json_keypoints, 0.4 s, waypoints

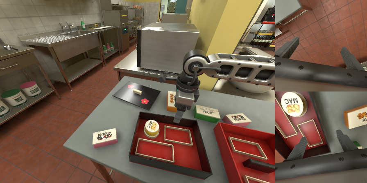R 389 -198 104, 0 1 -100, 92 -40 0, 78. L 360 420 251, 0 0 -100, -43 90 0, 110. Base. Camera 126 -9 431, 78 -8 -62, -10 -99 0
{"right": {"points": [389.8, -198.3, 224.0, 344.5, -177.9, 104.2, 434.4, -217.4, 103.8]}, "left": {"points": [360.1, 419.5, 370.6, 332.1, 478.3, 250.7, 387.9, 360.9, 250.6]}, "base": [0.0, 0.0, 0.000]}

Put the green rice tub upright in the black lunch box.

{"right": {"points": [420.0, -356.1, 202.9, 376.5, -333.9, 82.8, 464.4, -377.5, 83.0]}, "left": {"points": [360.0, 419.4, 370.7, 332.0, 478.2, 250.8, 387.9, 360.9, 250.6]}, "base": [-0.1, 0.0, 0.000]}
